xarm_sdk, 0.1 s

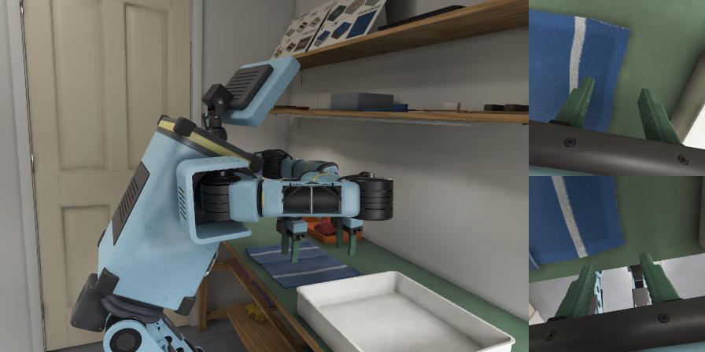R 328 -94 911, 0 4 -100, 0 -100 -4, 52. L 537 -96 909, 10 4 -99, 1 -100 -3, 52. Base. Camera -183 -1040 1341, 40 90 -17, 92 -40 4
right.set_servo_cartesian([328.0, -93.7, 911.0, -177.6, 0.1, 0.1])
right.set_gripper_position(399)
left.set_servo_cartesian([537.5, -96.0, 909.4, -178.0, -5.6, 0.5])
left.set_gripper_position(402)
base.move(0.0, 0.0, 0.0)

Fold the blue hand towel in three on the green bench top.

right.set_servo_cartesian([330.3, -94.0, 905.0, -177.6, 0.1, 0.1])
left.set_servo_cartesian([539.9, -95.9, 903.4, -178.0, -5.6, 0.5])
base.move(0.0, -0.2, 0.0)
